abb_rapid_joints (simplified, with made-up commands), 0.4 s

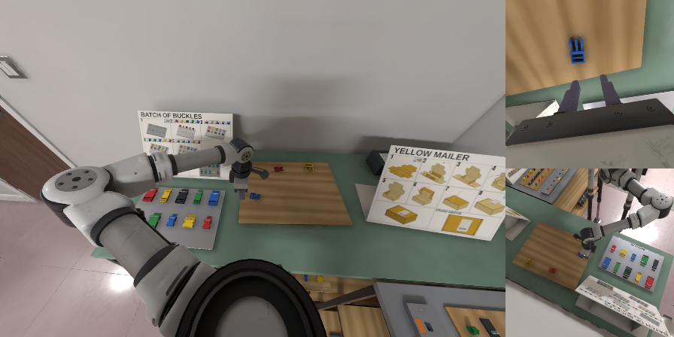R joints -63 99 101 120 88 77 36, 655 31 58, -1 1 -100, -100 4 1, 38. Torso joints 635. Base. Camera 250 -2 627, 69 -1 -73, -2 -100 0
MoveAbsJ [-62.8,98.9,100.6,120.5,87.7,77.2,35.9], v10, fine, tool0;
g_MoveTo 38.3;
Set_torso [635.3];
Set_base [0.0,0.0,0.0];

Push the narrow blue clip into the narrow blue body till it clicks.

MoveAbsJ [-56.3,97.2,101.1,117.7,88.6,77.6,41.8], v150, fine, tool0;
